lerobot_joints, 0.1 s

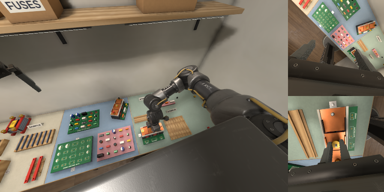R joints 70 23 -114 119 -70 -31 92, 333 -167 99, 0 0 -100, -100 -4 0, 20. L joints 152 36 -129 120 -70 42 -166, 420 291 558, 0 0 -100, 50 -87 0, 110. Torso joints 926. Base. Head -20 52. Camera 120 -25 795, 58 -21 -79, -34 -94 0
{"right_j1.pos": 69.9, "right_j2.pos": 23.0, "right_j3.pos": -113.8, "right_j4.pos": 118.8, "right_j5.pos": -70.1, "right_j6.pos": -31.1, "right_j7.pos": 91.7, "right_grip.pos": 18, "left_j1.pos": 151.8, "left_j2.pos": 36.4, "left_j3.pos": -128.9, "left_j4.pos": 120.1, "left_j5.pos": -69.5, "left_j6.pos": 42.1, "left_j7.pos": -165.6, "left_grip.pos": 100, "t1.pos": 926.4, "forward.pos": 0.0, "left.pos": 0.0, "turn_left.pos": 0.0, "pan.pos": -20.1, "tilt.pos": 52.0}

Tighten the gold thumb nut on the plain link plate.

{"right_j1.pos": 69.3, "right_j2.pos": 23.2, "right_j3.pos": -113.0, "right_j4.pos": 118.7, "right_j5.pos": -70.9, "right_j6.pos": -31.4, "right_j7.pos": 120.5, "right_grip.pos": 0, "left_j1.pos": 151.9, "left_j2.pos": 36.3, "left_j3.pos": -128.9, "left_j4.pos": 120.0, "left_j5.pos": -69.6, "left_j6.pos": 42.2, "left_j7.pos": -165.7, "left_grip.pos": 100, "t1.pos": 925.8, "forward.pos": 0.1, "left.pos": 0.0, "turn_left.pos": 0.0, "pan.pos": -20.1, "tilt.pos": 52.0}
